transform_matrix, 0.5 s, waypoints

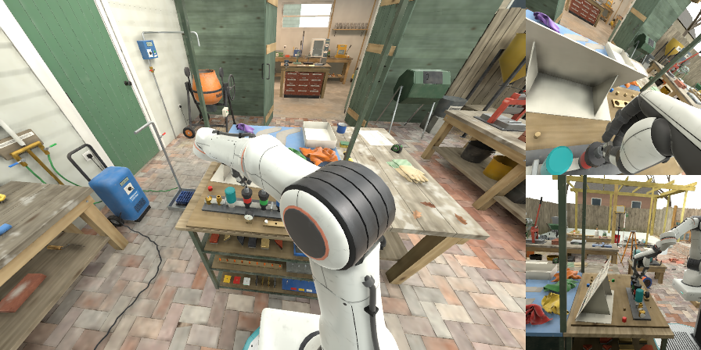R 591 308 198, 3 -1 -100, 81 -59 4, 2, tips 21 54 176, 34 78 178, 8 76 177, -14 61 79, -31 60 73. Base. Head 6 40. Camera 26 168 711, 76 9 -64, 11 -99 0
matrix: 0.588 0.808 0.034 0.591 0.808 -0.588 -0.014 0.308 0.009 0.035 -0.999 0.198; gripper: 0.002; thumb: 0.021 0.054 0.176; index: 0.034 0.078 0.178; middle: 0.008 0.076 0.177; ring: -0.014 0.061 0.079; little: -0.031 0.060 0.073
base: 0.000 0.000 0.000
head: 0.113 0.692

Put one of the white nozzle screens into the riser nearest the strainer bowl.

matrix: 0.588 0.808 0.041 0.587 0.809 -0.588 -0.014 0.309 0.013 0.042 -0.999 0.193; gripper: 0.000; thumb: 0.022 0.064 0.173; index: 0.033 0.072 0.176; middle: 0.008 0.072 0.175; little: -0.031 0.059 0.073
